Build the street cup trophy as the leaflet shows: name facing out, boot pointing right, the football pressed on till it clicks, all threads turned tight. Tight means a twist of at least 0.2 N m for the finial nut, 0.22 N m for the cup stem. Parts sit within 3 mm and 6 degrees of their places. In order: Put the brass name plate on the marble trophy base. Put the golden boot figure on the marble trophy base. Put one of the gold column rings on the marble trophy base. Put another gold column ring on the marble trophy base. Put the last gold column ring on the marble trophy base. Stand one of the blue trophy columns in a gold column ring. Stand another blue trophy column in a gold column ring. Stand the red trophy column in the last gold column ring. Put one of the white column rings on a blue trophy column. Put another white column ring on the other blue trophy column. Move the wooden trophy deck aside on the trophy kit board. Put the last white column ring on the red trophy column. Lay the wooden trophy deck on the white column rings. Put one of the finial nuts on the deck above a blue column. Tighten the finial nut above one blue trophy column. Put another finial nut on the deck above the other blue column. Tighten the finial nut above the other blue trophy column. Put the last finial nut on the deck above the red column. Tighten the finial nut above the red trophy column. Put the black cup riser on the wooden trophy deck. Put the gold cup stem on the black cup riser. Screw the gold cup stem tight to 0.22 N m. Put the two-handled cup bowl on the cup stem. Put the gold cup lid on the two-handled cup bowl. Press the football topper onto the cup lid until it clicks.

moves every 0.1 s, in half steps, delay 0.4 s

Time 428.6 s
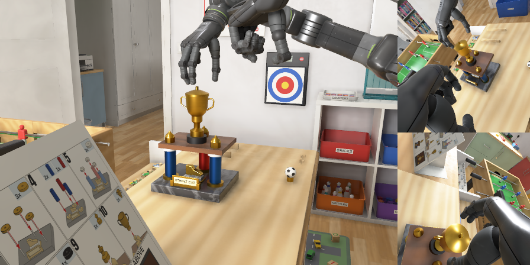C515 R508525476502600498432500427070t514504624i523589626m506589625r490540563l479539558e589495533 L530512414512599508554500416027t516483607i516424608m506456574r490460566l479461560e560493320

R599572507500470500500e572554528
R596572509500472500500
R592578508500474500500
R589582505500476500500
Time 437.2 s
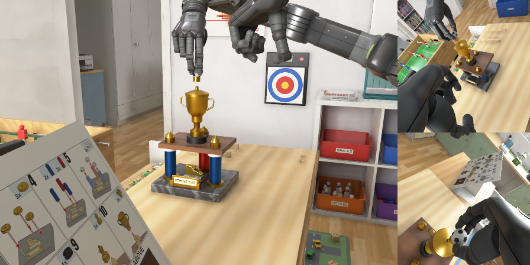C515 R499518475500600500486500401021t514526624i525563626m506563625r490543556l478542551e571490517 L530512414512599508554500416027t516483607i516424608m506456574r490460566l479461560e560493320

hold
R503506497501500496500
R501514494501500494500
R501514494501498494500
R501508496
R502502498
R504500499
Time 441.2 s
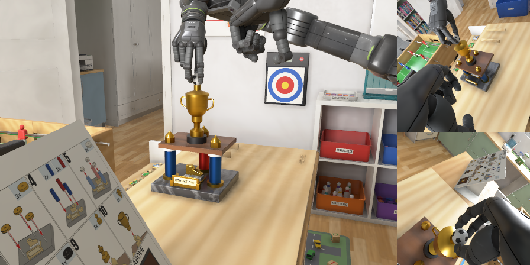C515 R500524475501600500487500401017t511528624i528561626m502559624r490543555l478542551e571493518 L530512414511599508554501416027t516483607i516424608m506456574r490460566l479461560e560493320

R502508500
R502500500e500496498
R502496500e501490496
R502492500
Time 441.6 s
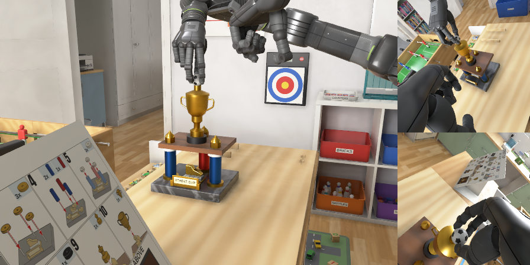C515 R500524475502600500487501401017t511528624i528560626m502559624r490543555l478542551e570493518 L530512414511599508554500416027t516483607i516424608m506456574r490460566l479461560e560493320

R504490499
Rt509541481i491477490m503482491
Rt508535486i492481492m503485493
Rm501484492
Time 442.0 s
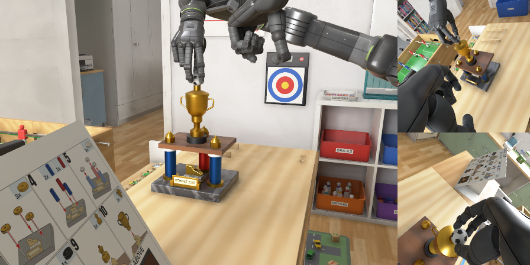C515 R499523475503600501487501401017t511528624i528560626m502559624r490543555l478542551e570491517 L530512414512599508554500416027t516483607i516424608m506456574r490460566l479461560e560493320

Rt509535486m498482491
hold
hold
hold
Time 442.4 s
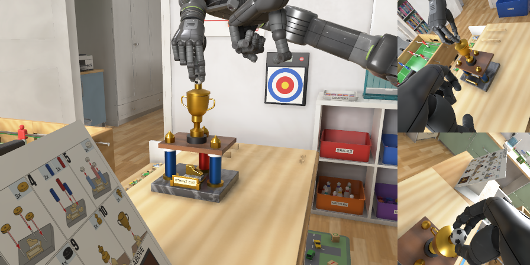C515 R500523475503600501487501401018t510528624i528561626m507561625r490543555l478542551e571491517 L530512414511599508554500416027t516483607i516424608m506456574r490460566l479461560e560492320

hold
R503500497
R503502497t504532488i494480493m499485493
R502504498t504529490i495482494m499486494
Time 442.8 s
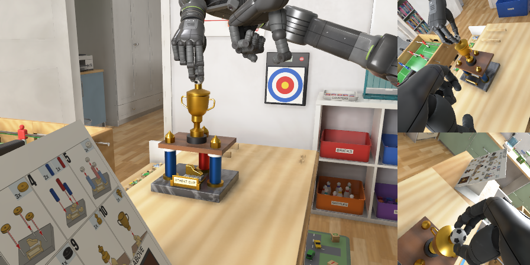C515 R500523475503600501487501401019t513527624i527563626m507561625r490543555l478542551e571491517 L530512414511599508554500416027t516483607i516424608m506456574r490460566l479461560e560493320

R502504498t503527491i495483494m499487494
Rt503526492
Rt503525492i495485495m500489495
Rt503527491i495484495m500488495
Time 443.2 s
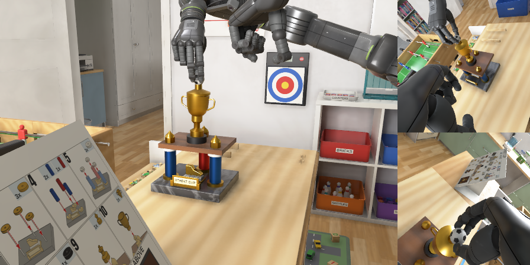C515 R500523475503600501487501401019t513527624i527563627m506561625r490543555l478542551e571491517 L530512414511599508554500416027t516483607i516424608m506456574r490460566l479461560e560493320

Rt504530489i495483494m500487494
Rt504532488i494482493m500486493
Rt502517496i497491497m500493497
Rt500499500i500501500m501500500
Rm500501500
Rt500498500i500502500m500502500
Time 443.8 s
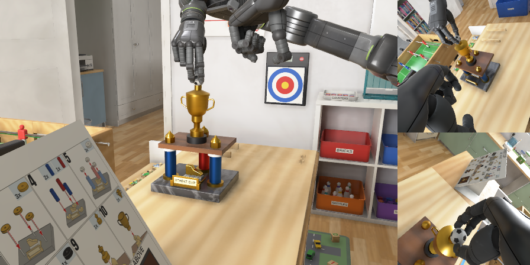C515 R500523475503600501487501401019t513527624i527563627m505560625r490543555l478542551e571492517 L530512414512599508554500416027t516483607i516424608m506456574r490460566l479461560e560493320

Rt500499500i500502500m500502500
Rt500498500i500503500m500503501
Rt501493499i498510499m501510500r500498504l500499503
Rt501492500i497510499m501511501r500499503
R502496498t502496500i497507499m501509500r500498507l501498506
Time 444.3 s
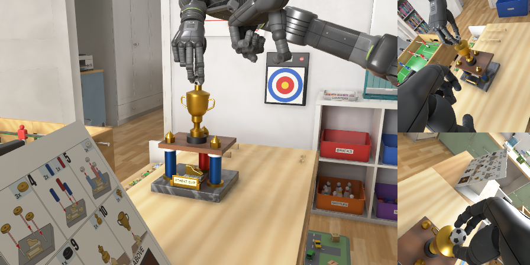C515 R500524475503600501487501401025t513524625i528566627m505563625r490543555l478542551e571492517 L530512414512599508554500416027t516483607i516424608m506456574r490460566l479461560e560493320

Rt501500500i498502499r500499504l500499503
hold
Rr500500502l500500502
Ri500499500r500500502
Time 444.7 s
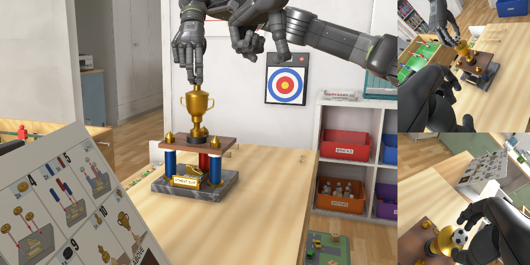C515 R500524475503600501487501401042t514517624i525575626m506574625r490541561l478540555e571492517 L530512414512599508554500416027t516483607i516424608m506456574r490460566l479461560e560493320

Rr500500502
Rr500500502l501500502
R502496498r500500502
hold
R502494498l500499501
R503480497
R503460497
R505448503500502500500
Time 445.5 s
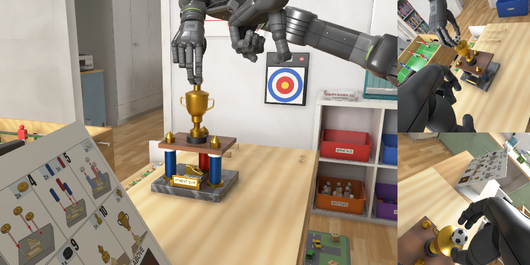C515 R500524475503600501487501401040t515519624i524574625m506574625r490541566l479540559e571492517 L530512414512599508554500416027t516483607i516424608m506456574r490460566l479461560e560493320

R509452516500506498500
R517470543499514496500
R528488576497522493500e537502537
R536508598496530491500e554512553
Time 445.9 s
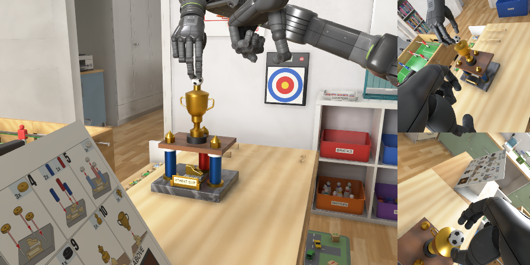C515 R500517476503600501486501401040t515519624i524574625m506574625r490540566l478539560e570490516 L530512414512599508554500416027t516483607i516424608m506456574r490460566l479461560e560493320

R540524609496532491500
R539542603496532491500
R535558592498528491500
R528568568497520493500
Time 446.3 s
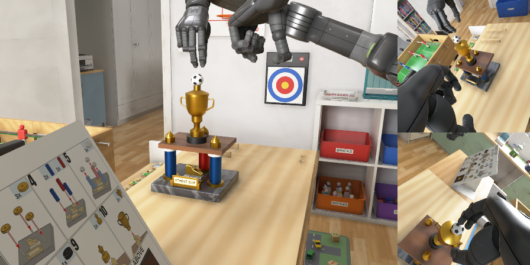C515 R504515488507600498474500404040t515519624i524574625m506575625r490540566l478539560e577489522 L530512414512599508554500416027t516483607i516424608m506456574r490460566l479461560e560493320

R518566541499512496500
R509546516
R503522503500502500500
hold
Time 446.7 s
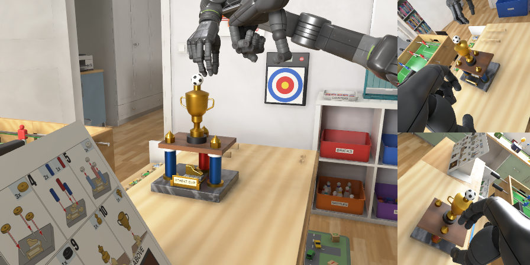C515 R511526506512599494456500410040t515519624i524574625m506575625r490540566l478539560e587497532 L530512414511599508554500416027t516483607i516424608m506456574r490460566l479461560e560493320

hold
hold
hold
hold
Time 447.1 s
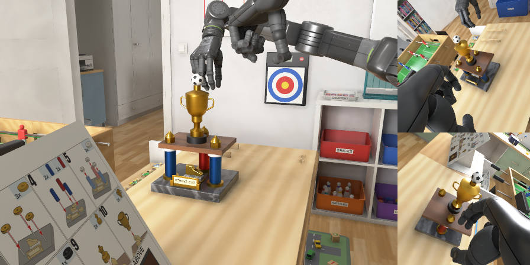C515 R512532508512599493454500411040t515519624i524574625m506575625r490540566l478539560e589500534 L530512414512599508554500416027t516483607i516424608m506456574r490460566l479461560e560493319

hold
hold
hold
hold
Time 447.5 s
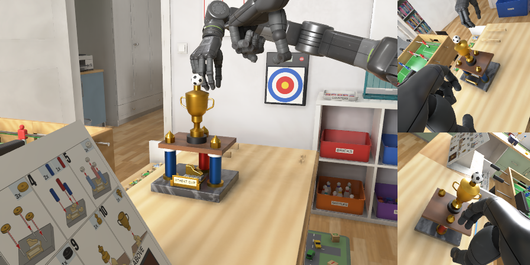C515 R512532508512599493454500411040t515519624i524574625m506575625r490540566l478539560e589500534 L530512414512599508554500416027t516483607i516424608m506456574r490460566l479461560e560493320

hold
hold
hold
hold
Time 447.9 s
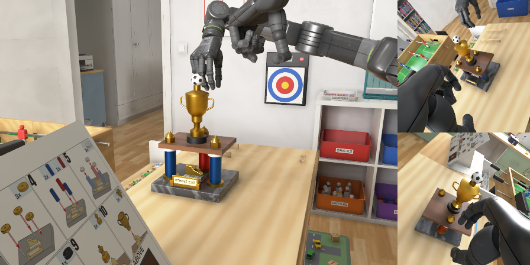C515 R512532508512599493454500411040t515519624i524574625m506575625r490540566l478539560e589500534 L530512414512599508554500416027t516483607i516424608m506456574r490460566l479461560e560493320

done
